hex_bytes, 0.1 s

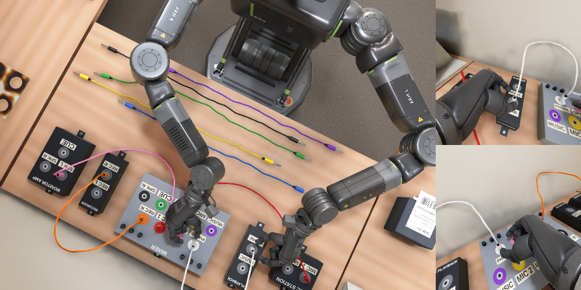R -72 1043 -146, 20 70 -68, -95 -3 -31, 18, tips 14 23 125, 15 68 125, 6 43 77, -10 40 66, -21 39 60. L 132 1044 -180, -68 72 -11, -14 2 99, 15, tips 16 -26 125, 15 -68 126, 6 -44 71, -10 -41 62, -21 -39 57. Base. Camera 1150, 1 99 11, 100 -1 0

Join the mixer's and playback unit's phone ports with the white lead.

7CB82168480675F79BD4B80080080080080080080080080080080080080080080081586072780274C846D688008008008008008007FF80780C8008008007FA80180D800800800
